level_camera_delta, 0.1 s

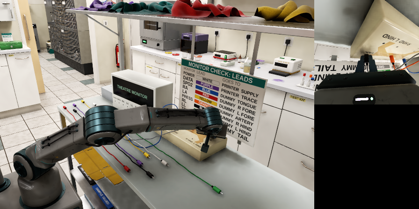R 239 508 848, 25 68 69, -94 -1 35, 12. Base. Camera 1437, 0 40 92, 100 -1 0

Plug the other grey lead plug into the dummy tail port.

R500499500500500499515 B500500500
